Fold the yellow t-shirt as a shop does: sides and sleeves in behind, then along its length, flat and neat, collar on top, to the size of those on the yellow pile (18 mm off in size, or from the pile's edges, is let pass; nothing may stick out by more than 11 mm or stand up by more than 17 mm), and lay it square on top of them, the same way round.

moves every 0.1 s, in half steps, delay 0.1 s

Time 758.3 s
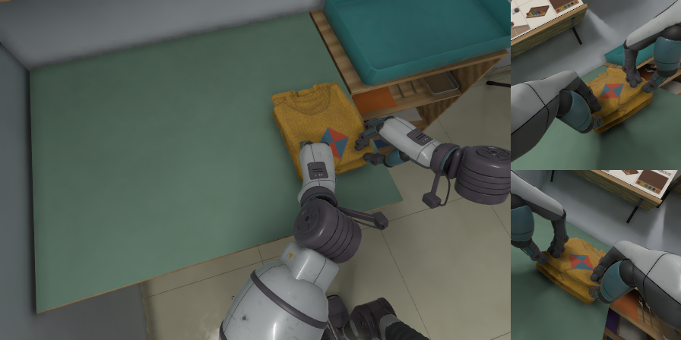C568 R569663332473594520454469584011t521542653i530573655m506575655e709598288 L534664321509594532514531406011t522458653i530426655m506426655e472640181

R500502500t500505500i500494500m500498499 Lt500496500i500506500m500506500
Rt500505500i500493500 Lt499495500i500506500m500506500
Rt500506500i500492499 Lt499495500i500507500m500507499
Rt500507499i500492498 Lt499494500i500507500m500502499
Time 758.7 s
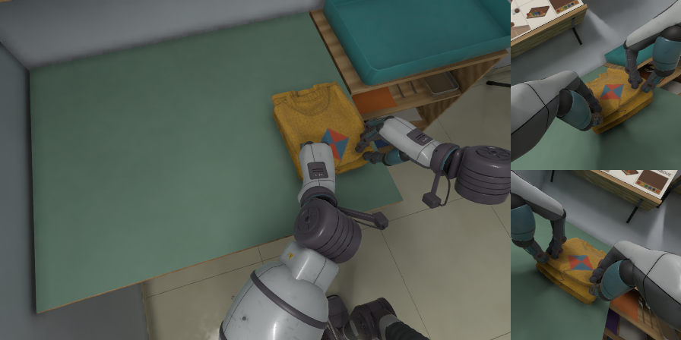C568 R569663332473594520454469583005t521544654i530567656m506574655e709598288 L534663321509594532514531406002t522454654i530431656m505430656e472640181

Rt500507498i500492498m500496499 Lt500493499i500508498
Rt501517494i499486495m500492497 Lt500491499
Rt503526490i498480492m501489496 Lt500490497i499508497m500505498
Rt503529488i498479491m501489495 Lt502480493i499513495m501508497
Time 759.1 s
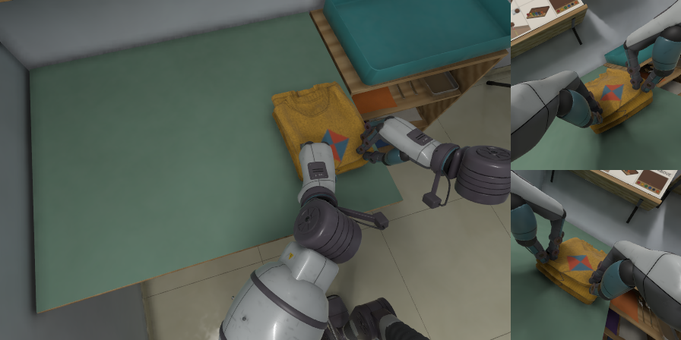C568 R569662332473594520454469583001t521545654i530564655m506570654e709598288 L534663321509594532514531406000t521453655i530436655m505431655e472640181

Lt503470488i499519492m501511496
Rt504530489m500493497 Lt504468487i499520491m501509496
L499502503i497513494
R501502502
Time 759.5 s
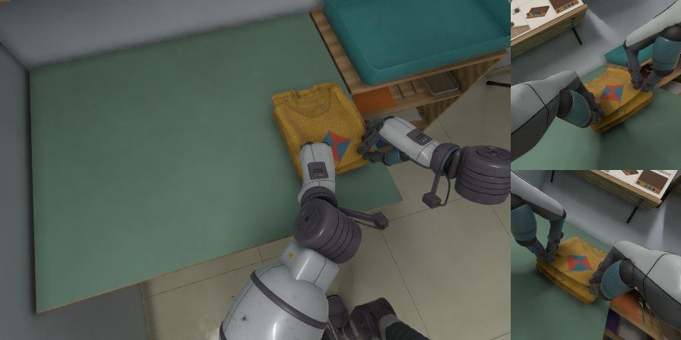C568 R569662332473594520454469583000t520545654i529563655m506568653e709598288 L534663321509594532514531406000t519450653i531444652m506434654e472640181

R499502503 L499502503
Rt504530488 Li495509496
R499504503 L500502504t505473489
R500504504
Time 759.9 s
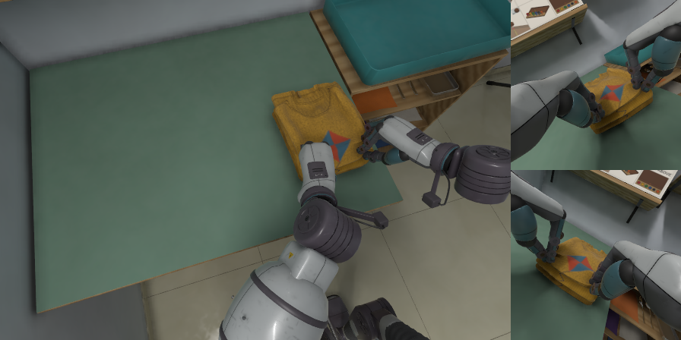C568 R569662332473594520454469584000t520545654i529563655m506568653e709598288 L534663321509594532514531406000t519449653i534445652m506434654e472640181

L498502505
hold
R500504504
hold
hold
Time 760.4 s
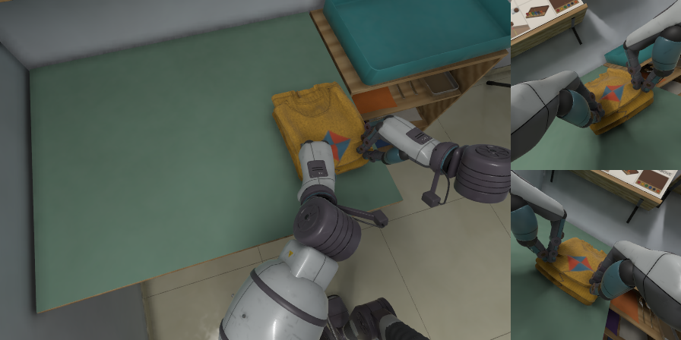C568 R569662333473594520454469584000t520545654i529563655m506567653e709598289 L534663321509594532514531406000t519449653i534445652m506434654e472640182

hold
R501502502 L500500500
R500500500
R502498499 L501498497
R503498496 L500496496
R502498495e502494504 L502496495
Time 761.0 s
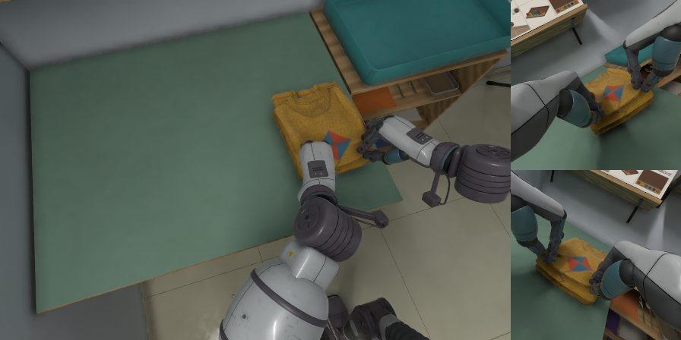C568 R569662333473594520454469584000t520545654i529563655m506568653e709598289 L534663321509594532514531406000t519449653i534445653m506434654e472640182

R502498492 L502498492
R502498492 L502500492
R502500492 L502500490
R501498493 L502500490
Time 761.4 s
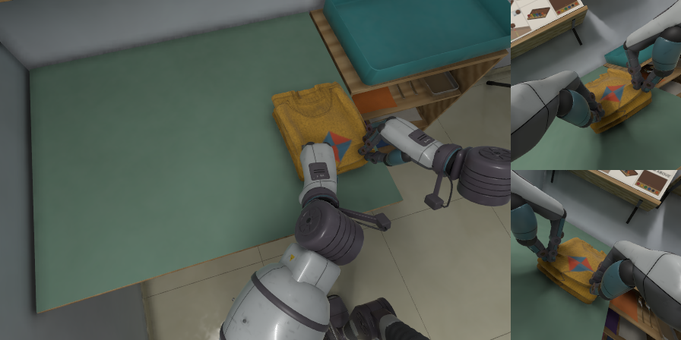C568 R569662331473594520454469584000t520545654i529563655m506567653e710597289 L535662320509594532514531406000t519448653i534445653m506434654e472640181

R502498492 L502500492
R502500492 L502500492
R502502495
L501500497
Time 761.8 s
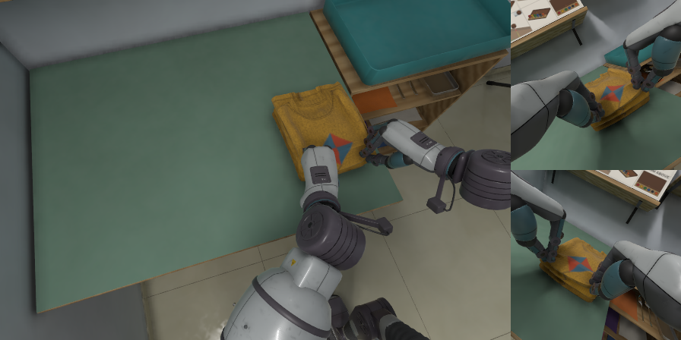C568 R570661329473594520454469584000t520545654i529563655m506567653e710597288 L535662317509594532514531406000t519448653i534445653m506434654e473640179

R499500498
hold
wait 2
L501500497e496498500
R501502497 L502500495e496498497
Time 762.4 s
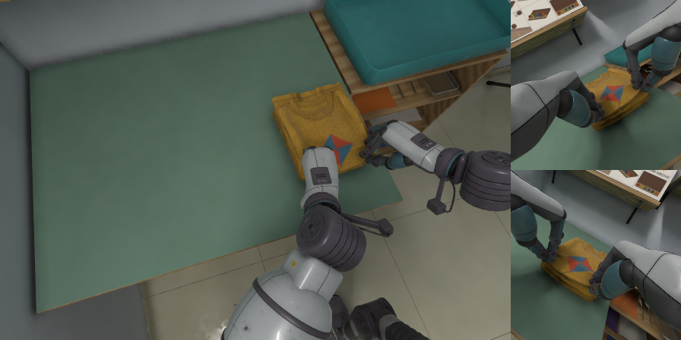C568 R569661329473594520454469584000t520545654i529563655m506567653e710597288 L535662317509594532514531406000t519448653i534445653m506434654e473640178

R502502495 L501500493e500498496
R503500494 L502502492e501500493
R502500495 L502502492e501500493
R502502495 L502502492e501498493
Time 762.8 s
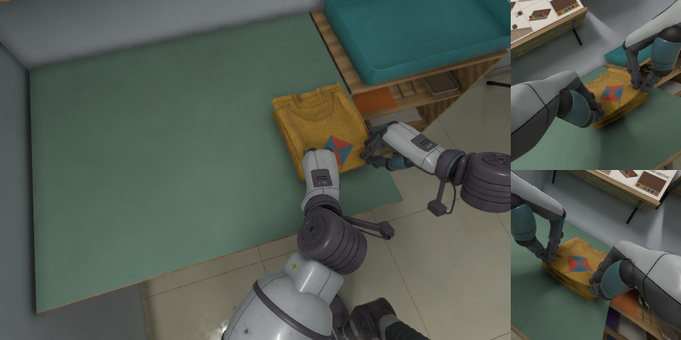C568 R570661328473594520454469584000t520545654i529563655m506567653e710597287 L535662316509594532514531406000t519448653i534445653m506434654e472639178

R502500495 L501500493e502498495
L501502493e502500495
R501502497 Le501500497
hold
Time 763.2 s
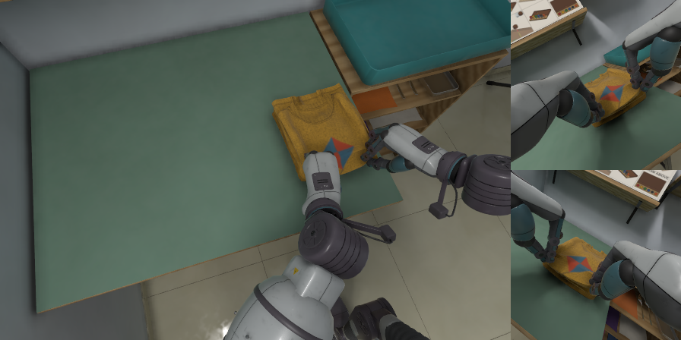C568 R570662327473594520454469584000t520545654i529563655m506567653e711597287 L536663314509594532514531406000t519448653i534445653m506434654e472639176

hold
hold
hold
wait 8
R500502500i499481492 L500502500t505474489i495509495
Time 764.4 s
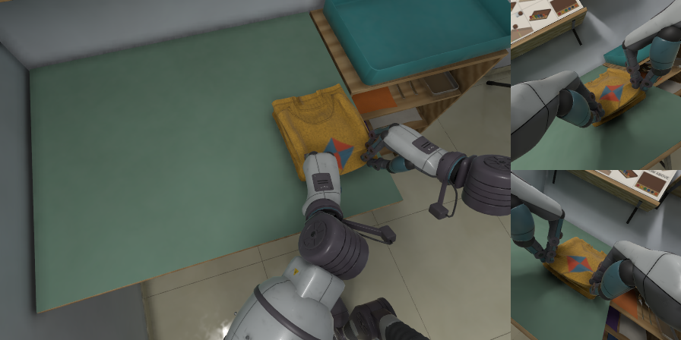C568 R570661327473594520454469584000t520545654i529563655m506567653e711597287 L536663314509594532514531406000t519448653i534445653m506434654e472639176

R500504500t503521492i500492497m500499498 Lt504484493i495504498m500503498
Rt502504497i499506500m500507500 L502502499t503502498i496490501m500494499
R501502497t503490500i499513500m500512501 L501502497t503512500i500479502m500487500
R501500497t503486501i499517501m500511502 L501500497t504517501i501479501m500487501
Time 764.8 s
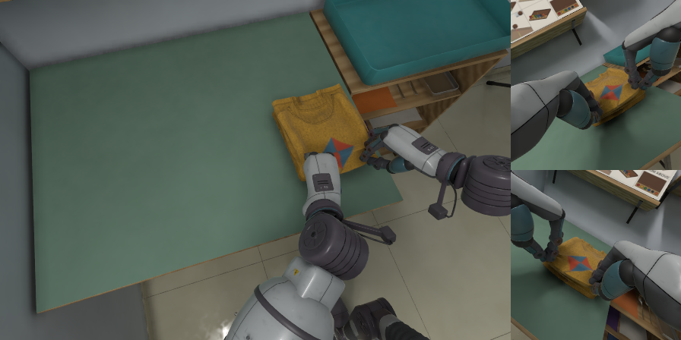C568 R570662327473594520454469584000t519549652i530565655m505572653e711598287 L536663314509594532514531406000t518449652i530438654m506430653e473639176

R502496499t502486501i499518499m500507501 L501496497i499481500
R502492499t501494500i499510499 L502492499t500507501i498489499m500497501
R501490497t500499500i500502500m501500500 L500490500i499498500
R499486498 L499486498m500501500
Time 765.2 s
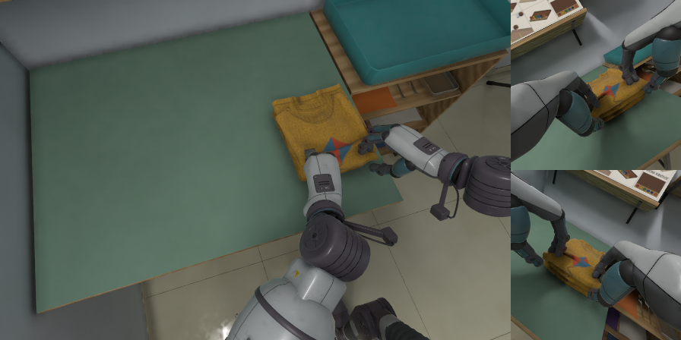C568 R570660326473594520454469584026t522535653i529582654m506581654e711597287 L536662314509594532514531406027t522465653i529416654m506419655e473639176

R500482500m500499500 L501482497i500503501
R500478500i500499500 L500478500i500502500
R500478500 L500478500i500502500
R500486500 L500486500
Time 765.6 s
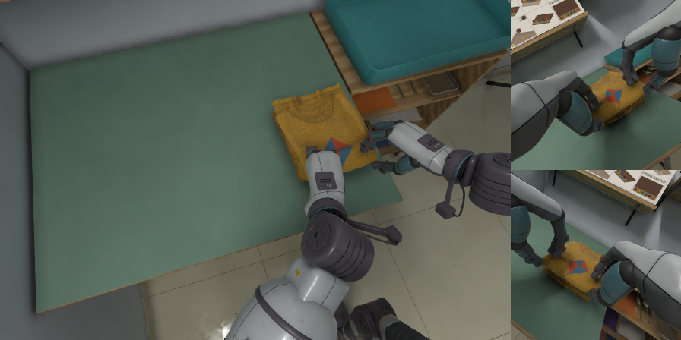C568 R570656326473594520454469584025t521535653i530581655m506580655e712595288 L536657313509594532514531406025t522465654i530419655m506420655e472639177

hold
hold
R498494508 L496494509
R494488519 L493486517
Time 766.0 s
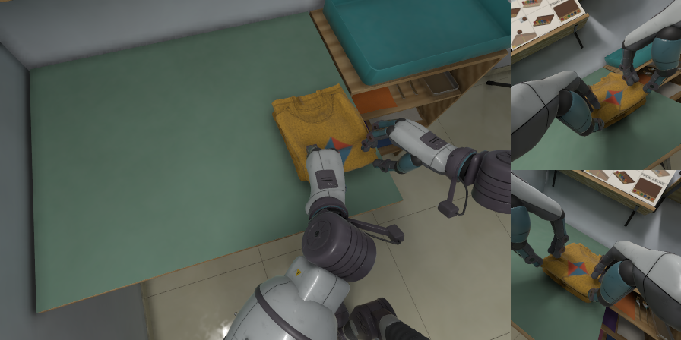C568 R570655327473594520454469584024t521535653i530581655m506580655e712595288 L536656314509594532514531406024t522465654i530420655m506420655e472639178

R494484528 L488482524e489498531
R492484532 L486484528e487498534
R490488537497502499500e488492524 L484488534497498499500e491500539
R490494541495504498500 L484496538494496497500e498504544
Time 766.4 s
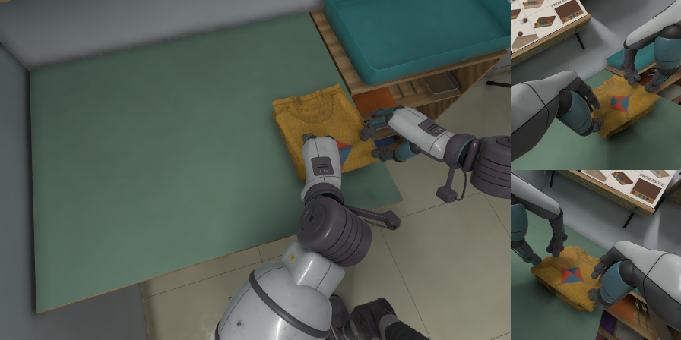C568 R569652332473594520454470584024t521535653i530581655m506580655e711594290 L533653319509594532514530406025t522465654i530420655m506420655e470639183

R490496549490506498500 L481498542491494496500e500504550
R490500549487506498500 L481502544488494495500
R487498552489506497500 L478498548488494495500
R488498554488506495500 L476498549488494495500
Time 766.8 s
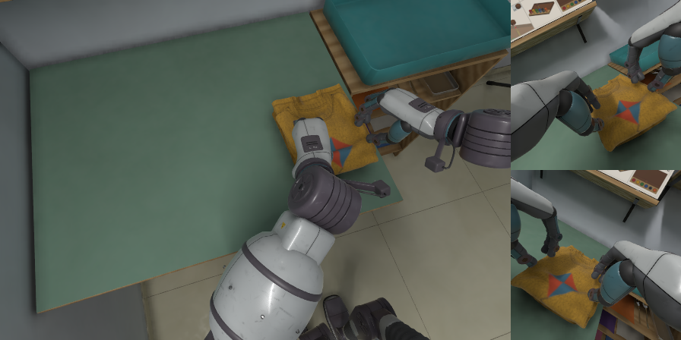C568 R567651343476596514458477588024t521535653i530581655m506580655e707594297 L530653328511596525519523405024t522465654i530420655m506420655e470640193

R486500555486508496500 L476500549489494497500
R487500557487508498500 L475498552489494497500
R488500554489506497500e472496533 L477498551488494495500
R489496556489506497500 L476498549488492495500
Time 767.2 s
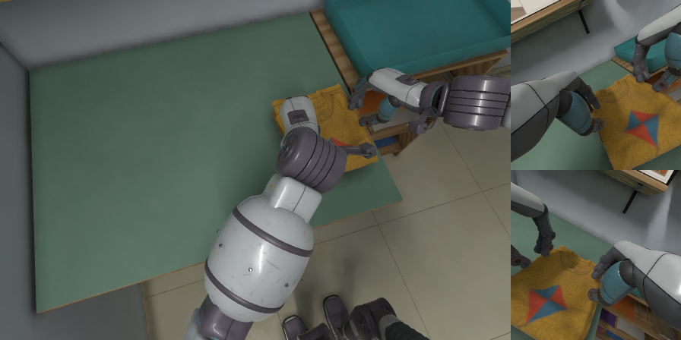C568 R564652354479598505462487592024t521535653i530581655m506580655e700595303 L524653339513598517524514404024t522465654i530420655m506420655e471640206

R488498554489506497500 L478500548489494497500
R488500550489506497500 L479500545491494496500
R490498546492506498500 L479500541491494496500e499492546
R489498540493504499500 L481500537492496498500e498490542
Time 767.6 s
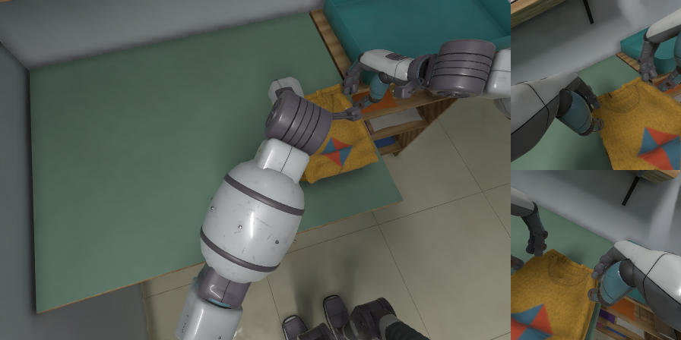C568 R562652367481598497466496594024t521535653i530581655m506580655e692594312 L519653350517598509529504405024t522465654i530420655m506420655e472639221

R493500533495504498500 L485500531495496498500e500492534
R494500528495504498500 L490498524496496497500
R497500515 L493500513
L498498505
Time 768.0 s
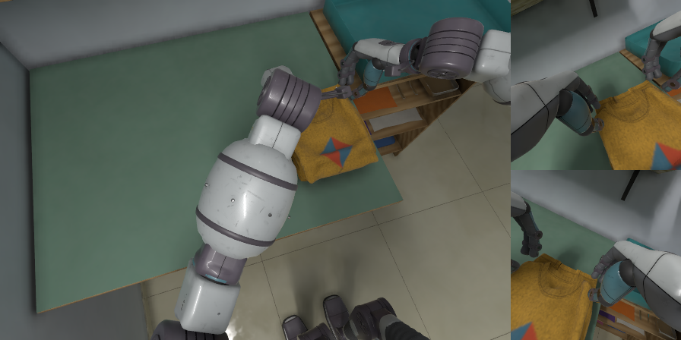C568 R560652372482598493469501595024t521535653i530581655m506580655e689594315 L517653355518598506532500405024t522465654i530420655m506420655e473637226

hold
hold
R501502502502490499500 L500502500501510502500
R501502502502482499500 L499504498503518501500
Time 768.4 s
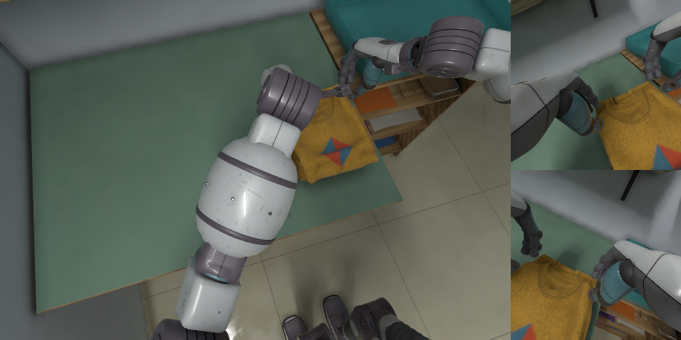C568 R560652372482598494466500594024t521535653i530581655m506580655e689594315 L517653355518598506529500404024t522465654i530420655m506420655e472637226

R500502500503478501500 L497504499505522502500
R499502498504474500500 L499504498504526503500
R500502500504472500500e513476507 L499502498503528501500
R501502502505472502500 L499502498504528500500
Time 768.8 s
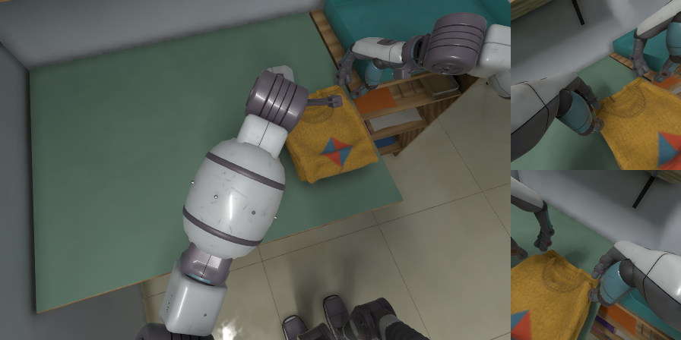C568 R560652372484599494451498587024t521535653i530581655m506580655e691591315 L517653355517598505513503401024t522465654i530420655m506420655e467635225

R500504500504470503500 L497506499505530502500
R499504498503468501500 L499506498505532502500
R500502500504466500500 L499502498507534501500
R500504500504464500500 L497504499505534502500
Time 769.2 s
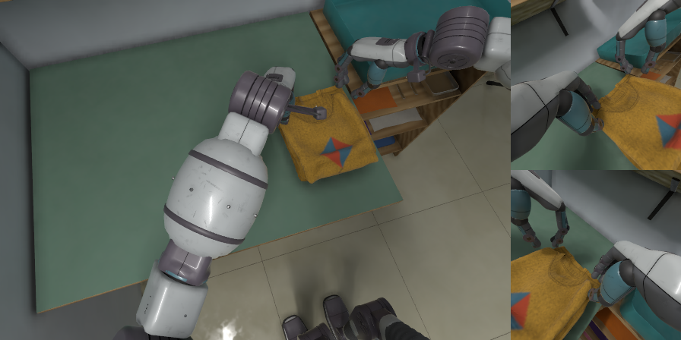C568 R560653372485599493432495573024t521535653i530581655m506580655e693586317 L517654355517598505489507401024t522465654i530420655m506420655e460631225

R500504500504464500500 L497506499505534502500
R500502500504464500500 L497504499505536502500
R500504500504464500500 L501506497505538502500
R498502501505464502500 L499504498505536502500
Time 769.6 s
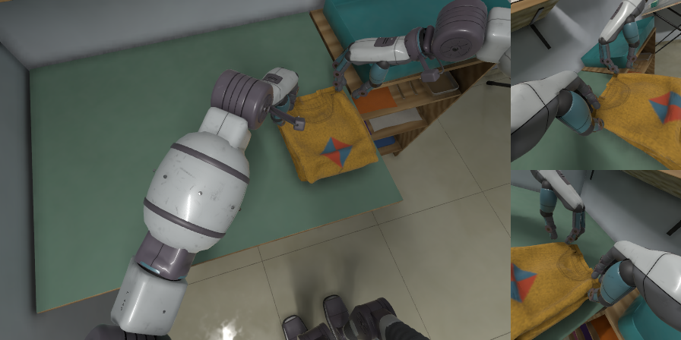C568 R560654372488599494415493551024t521535653i530581655m506580655e693582319 L516655355516599505463511408024t522465654i530420655m506420655e452625226

R500504500504464500500 L499506498504536500500
R500504500504464500500 L497504499505536502500
R499504498504464500500e485490515 L497504499505536502500
R500504500504464500500 L499504498505534502500
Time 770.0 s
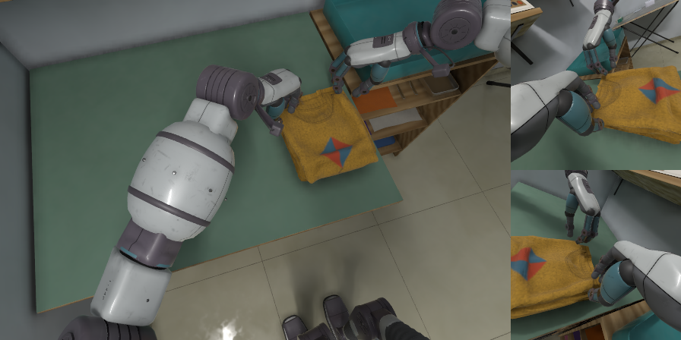C568 R560655372489599495404491526024t521535653i530581655m506580655e691579322 L516656354515599505439513422024t522465654i530420655m506420655e447620229

R500502500504466500500 L500504500505534502500
R499504498504466500500 L499506498505534502500
R499504498504468500500 L499504498504532500500
R500504500504470500500 L500502500503530501500
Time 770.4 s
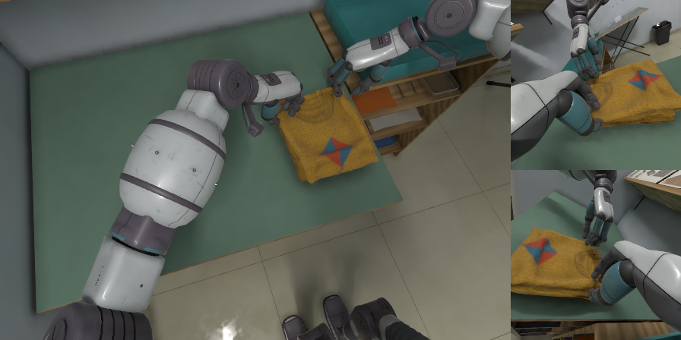C568 R560655372490599496401490497024t521535653i530581655m506580655e687580325 L516657354515599506419516443024t522465654i530420655m506420655e446616234

R500502500504472498500 L500504500504528503500
R500502500502474499500 L500504500504526503500
R500502500502476499500 L499504498504522503500
R502504499504480498500 L497502499503520501500
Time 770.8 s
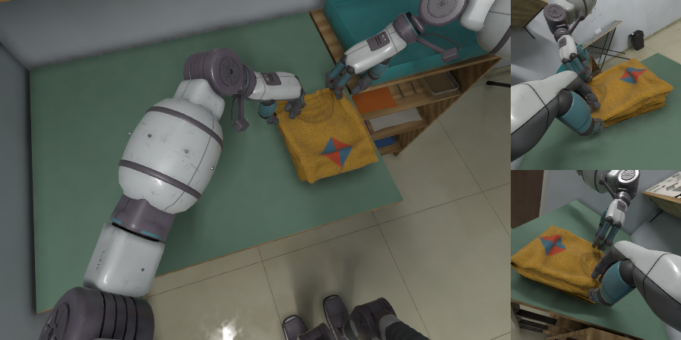C568 R560656372491600497403491477024t521535653i530581655m506580655e683581327 L516658354515599506409516461024t522465654i530420655m506420655e446614239

R499502498502488499500
L500500500500504500500
hold
hold
